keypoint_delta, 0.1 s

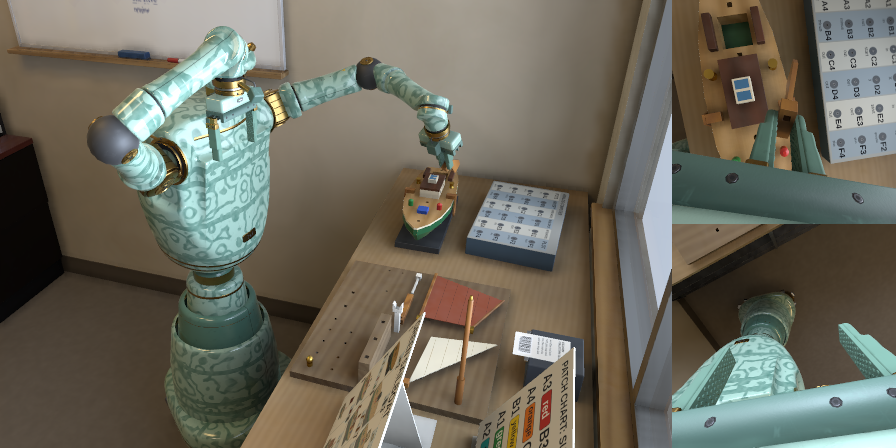R -224 522 1246, 0 100 0, -50 0 -86, 110. L 310 738 1618, 29 90 33, 74 1 -67, 15. Base. Camera 1800, 0 50 87, 100 1 0

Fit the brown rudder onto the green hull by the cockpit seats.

R499500501501499499501499499 L499500500490499511512499491 B519493529
